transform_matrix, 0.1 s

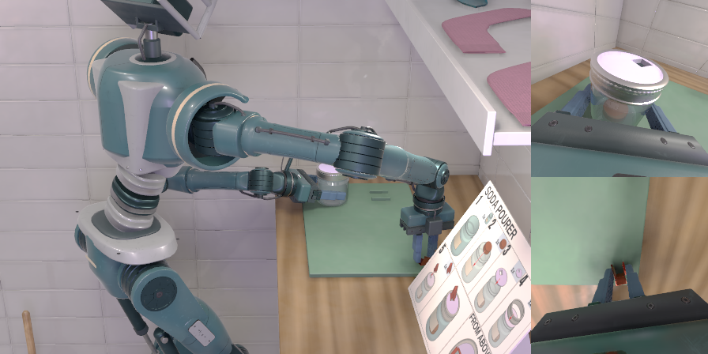R 465 -434 35, 2 1 -100, 94 -34 1, 23. L 496 -62 48, 94 -25 -25, -25 -97 -1, 84. Base. Camera -697 -1532 961, 50 75 -42, 83 -56 -1
right matrix: 0.336 0.942 0.016 0.465 0.942 -0.337 0.011 -0.434 0.016 0.011 -1.000 0.035; gripper: 0.023
left matrix: 0.240 -0.255 0.937 0.496 -0.070 -0.967 -0.245 -0.062 0.968 -0.007 -0.250 0.048; gripper: 0.084
base: 0.000 0.000 0.000

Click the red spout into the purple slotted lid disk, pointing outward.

right matrix: 0.336 0.942 0.016 0.465 0.942 -0.336 0.011 -0.433 0.016 0.012 -1.000 0.035; gripper: 0.000
left matrix: 0.240 -0.255 0.937 0.496 -0.071 -0.967 -0.245 -0.062 0.968 -0.008 -0.250 0.048; gripper: 0.074
